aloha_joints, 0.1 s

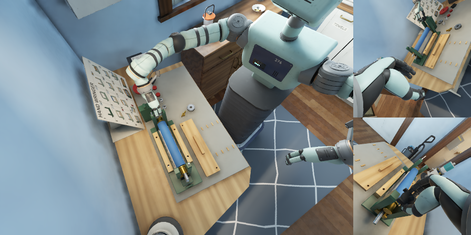R joints 83 50 -45 58 132 -96 -20, 638 -208 209, 1 1 -100, 32 95 1, 27, tips 13 19 104, 18 59 105, 3 60 105. L joints 109 105 -79 113 139 -74 12, 451 312 316, 0 0 -100, -76 65 0, 41, tips 13 -12 105, 18 -66 106, 3 -65 105. Torso joints 214. Base. Camera 798 158 875, -27 -37 -89, -73 68 -6
[1.896, 1.839, -1.385, 1.977, 2.428, -1.290, 0.214, 0.50, 0.013, -0.012, 0.105, 0.018, -0.066, 0.106, 0.003, -0.065, 0.105, 1.449, 0.880, -0.793, 1.006, 2.311, -1.683, -0.345, 0.34, 0.013, 0.019, 0.104, 0.018, 0.059, 0.105, 0.003, 0.060, 0.105, 0.214, 0.000, 0.000, 0.000]

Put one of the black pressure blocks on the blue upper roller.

[1.897, 1.839, -1.385, 1.978, 2.428, -1.291, 0.215, 0.51, 0.013, -0.012, 0.105, 0.018, -0.066, 0.106, 0.003, -0.065, 0.105, 1.444, 0.869, -0.790, 0.990, 2.315, -1.691, -0.368, 0.16, 0.015, 0.047, 0.094, 0.017, 0.040, 0.099, 0.003, 0.049, 0.101, 0.214, 0.000, 0.000, 0.000]
